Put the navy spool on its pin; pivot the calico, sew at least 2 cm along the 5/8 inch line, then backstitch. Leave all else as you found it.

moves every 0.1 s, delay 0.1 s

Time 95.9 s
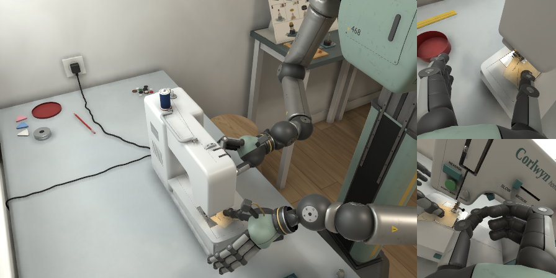C539 R506654418418505443451443566000t500500645i523511608m500511608r477511608e574646532 L510674376421559514516499599126t500577645i523426647m500426647r477426647e642628350

hold
L500502500499501499500
L500503499t500497501
L500502498498502500500
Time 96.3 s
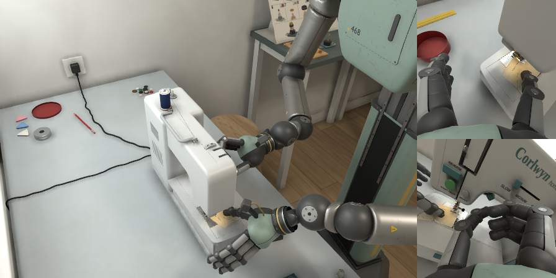C539 R506654418418505443451443566000t500500645i523511608m500511608r477511608e574646532 L509675376421560514517498599126t500576644i523426647m500426647r477426647e642628350

L499502498498502500500
Lt500496502
L501502499
hold
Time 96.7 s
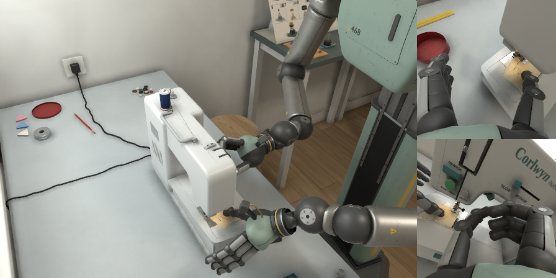C539 R506654418418505443451443566000t500500645i523511608m500511608r477511608e574646532 L509675376421560516519498598126t500577644i523426647m500426647r477426647e641627349

Lt500495503
Lt500494503
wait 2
R500499501498499499500e494498503 Lt500494502
R500498501496497498500e492496507
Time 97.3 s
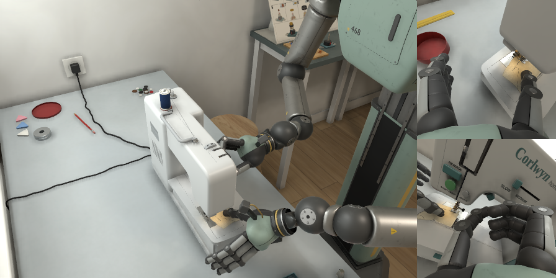C539 R506654418419505442449445566000t500500645i523511608m500511608r477511608e573645532 L509675376421560516519498598126t500576645i523426647m500426647r477426647e641627349

R500496501493495496500
R500495501489493494500
R500495501488491493500
R499495501487491492500 Lt500494503
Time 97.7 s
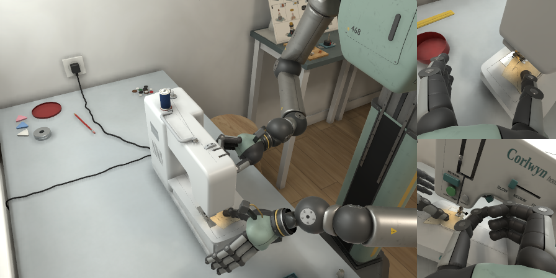C539 R506653417425503434439457567000t500500645i523511608m500511608r477511608e569643538 L509675376421560516519498598126t500576645i523426647m500426647r477426647e641627349

R499495501487491492500
R500495500487491492500
R500495500487490492500
R499495500487491493500
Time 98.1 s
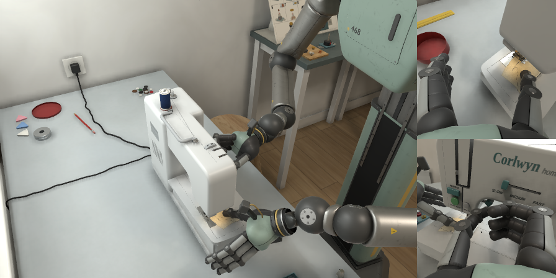C539 R506650417435498424426478564000t500500645i523511608m500511608r477511608e566640545 L509675376421560516519498598126t500575645i523426647m500426647r477426647e641627349

R498495501488492494500e490493508
R499496500490493494500 Lt500495502
R497498498493495496500
R494499496
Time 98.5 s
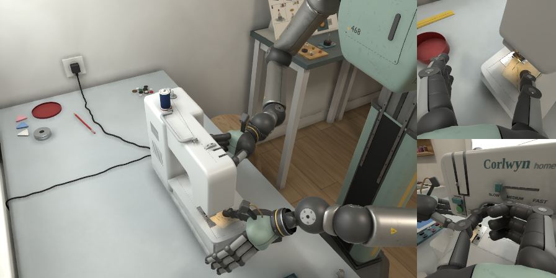C539 R505649416443491419419494558000t500500645i523511608m500511608r477511608e563638547 L509675376421560516519498598126t500575645i523426647m500426647r477426647e641627349

R493501496499499500500 Lt500495501
R492502498
R491505498 Lt500496501
R492508499
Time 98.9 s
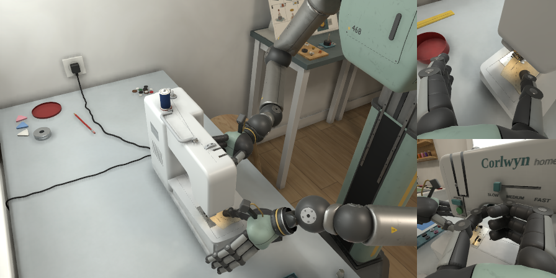C539 R505651416444491418418495557000t500500644i523511608m500511608r477511608e562638546 L509674376421559516518499598126t500574645i523426647m500426647r477426647e641627350

R495508501t500500502 Lt500497501
R500505504501501500500 L500502498t500498501
R507501510504501498500t500500502 L501498498
R513499516506501496500 L504492497498501500500
